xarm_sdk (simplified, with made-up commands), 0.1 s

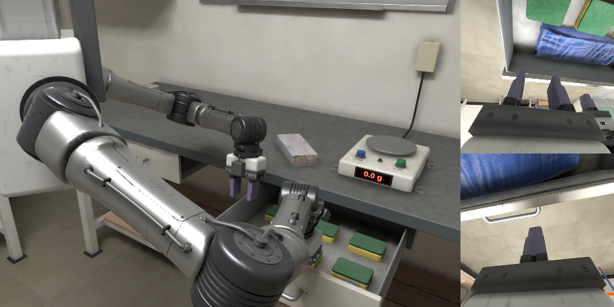R 456 -312 145, 3 1 -100, 56 -83 1, 0. L 447 -53 198, -12 -18 -98, 58 -81 7, 42. Base. Camera 82 -866 700, 34 85 -40, 93 -37 1
right.set_servo_cartesian([456.0, -311.5, 144.5, 179.5, -2.0, 34.1])
right.set_gripper_position(0)
left.set_servo_cartesian([446.7, -53.2, 198.0, 175.6, 11.5, 34.5])
left.set_gripper_position(378)
base.move(0.0, 0.0, 0.0)

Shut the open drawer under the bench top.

right.set_servo_cartesian([414.3, -315.9, 116.6, 179.7, -12.9, 34.2])
left.set_servo_cartesian([444.7, -49.3, 212.5, 177.6, 6.8, 34.3])
base.move(0.2, 0.1, 0.0)
